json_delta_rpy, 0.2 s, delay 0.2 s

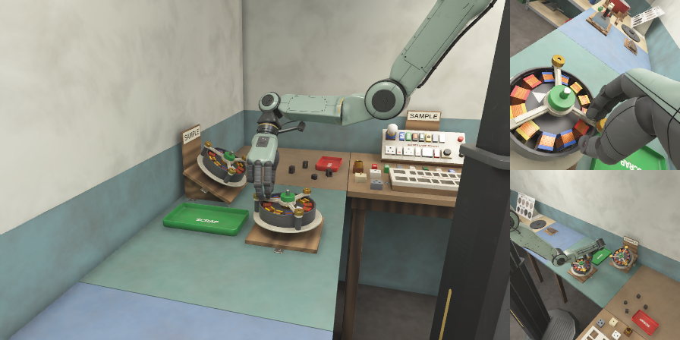R 282 456 119, -2 -1 -100, -90 44 1, 34, tips 23 33 148, 31 82 150, 12 91 152, -13 48 80. Base. Camera -689 608 512, 94 -11 -32, -12 -99 0

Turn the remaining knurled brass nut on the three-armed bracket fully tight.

{"arm": {"position": {"x": -26.3, "y": 12.8, "z": 0.4}, "grip": 0.23, "thumb": {"thumb_x": -1.1, "thumb_y": -0.3, "thumb_z": -0.1}, "middle": {"middle_x": -1.8, "middle_y": -4.6, "middle_z": -1.6}}, "base": {"forward": 0.3, "left": 0.0, "turn_left": -0.1}}
